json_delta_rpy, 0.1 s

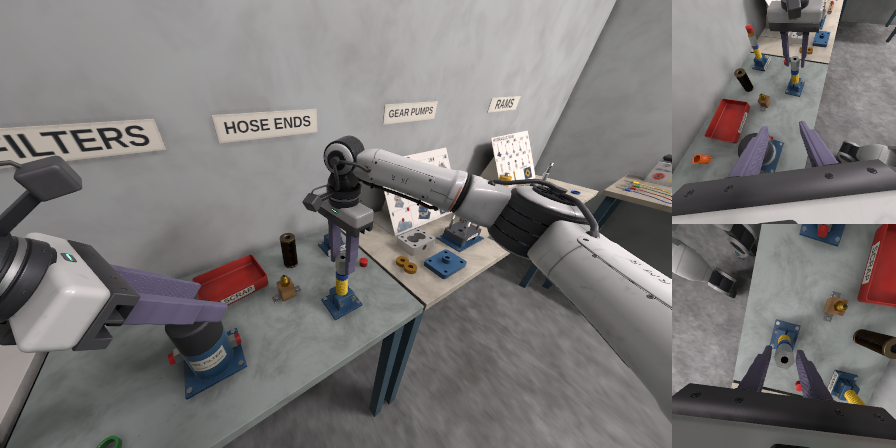R 551 -142 955, 0 0 -100, 92 40 0, 45. L 409 110 1064, 41 -45 -79, -74 -67 0, 56. Base. Camera 156 -23 1328, 82 -21 -54, -25 -97 0

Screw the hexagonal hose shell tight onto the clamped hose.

{"right": {"rotation": {"roll": 0.0, "pitch": 0.0, "yaw": 11.6}}}
